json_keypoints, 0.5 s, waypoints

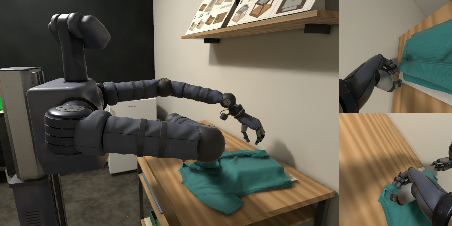R 457 100 854, 1 0 -100, 79 61 1, 26, tips 15 26 124, 21 68 126, 4 67 125, -13 68 122, -28 70 109. L 775 98 908, 25 15 -96, -66 74 -6, 24, tips 15 -28 124, 21 -67 125, 4 -66 125, -13 -67 122, -28 -68 109. Base. Camera 204 -758 1300, 19 95 -26, 98 -20 -1
{"right": {"points": [455.9, 99.8, 974.1, 438.8, 86.0, 853.8, 475.4, 114.5, 854.3], "thumb": [15.1, 26.1, 124.2], "index": [21.0, 67.6, 125.7], "middle": [4.1, 67.5, 125.4], "ring": [-12.6, 68.2, 121.5], "little": [-27.6, 69.7, 109.2]}, "left": {"points": [744.7, 80.8, 1022.8, 760.3, 114.6, 906.7, 789.4, 82.0, 909.4], "thumb": [15.3, -27.7, 124.1], "index": [21.3, -66.5, 125.4], "middle": [4.1, -66.3, 124.9], "ring": [-12.8, -67.3, 122.0], "little": [-28.0, -68.4, 109.0]}, "base": [0.0, 0.0, 0.000]}

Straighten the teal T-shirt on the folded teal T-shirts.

{"right": {"points": [457.9, 102.9, 939.4, 442.0, 88.8, 819.1, 477.9, 118.2, 819.8], "thumb": [15.1, 25.8, 124.2], "index": [21.0, 67.5, 125.7], "middle": [4.1, 67.4, 125.4], "ring": [-12.6, 68.2, 121.6], "little": [-27.4, 70.4, 109.2]}, "left": {"points": [744.6, 80.6, 1022.9, 760.3, 114.5, 906.7, 789.4, 81.9, 909.4], "thumb": [15.3, -27.6, 124.1], "index": [21.2, -66.6, 125.4], "middle": [4.1, -66.4, 124.9], "little": [-27.9, -67.9, 108.9]}}
